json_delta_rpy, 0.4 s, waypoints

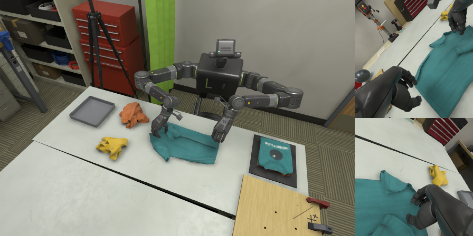R 573 -257 55, -9 10 -99, 77 -63 -13, 30, tips 15 24 124, 21 69 126, 4 69 125, -12 70 122, -27 72 109. L 553 63 121, 0 0 -100, -91 42 0, 30, tips 15 -24 124, 21 -69 125, 4 -69 125, -13 -70 122, -28 -72 109. Base. Camera 1304 6 1026, -66 -16 -73, -25 97 2

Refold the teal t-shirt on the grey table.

{"right": {"position": {"x": 47.3, "y": 22.8, "z": 14.1}, "rotation": {"roll": -5.4, "pitch": -6.2, "yaw": 27.3}, "thumb": {"thumb_x": 0.1, "thumb_y": 0.0, "thumb_z": 0.0}, "index": {"index_x": -0.2, "index_y": 0.0, "index_z": -0.2}, "middle": {"middle_x": 0.3, "middle_y": 0.4, "middle_z": 0.0}, "ring": {"ring_x": -0.5, "ring_y": -0.2, "ring_z": 0.3}, "little": {"little_x": 0.0, "little_y": -0.2, "little_z": -0.1}}, "left": {"position": {"x": -0.1, "y": -0.3, "z": 0.0}, "grip": 0.32, "thumb": {"thumb_x": 0.1, "thumb_y": 0.2, "thumb_z": 0.2}, "index": {"index_x": 0.0, "index_y": -0.4, "index_z": 0.4}, "middle": {"middle_x": -0.3, "middle_y": 0.2, "middle_z": 0.2}, "ring": {"ring_x": -0.1, "ring_y": 0.0, "ring_z": 0.2}, "little": {"little_x": 0.2, "little_y": 0.3, "little_z": -0.2}}, "base": {"forward": 0.1, "left": -0.2, "turn_left": 0.0}}
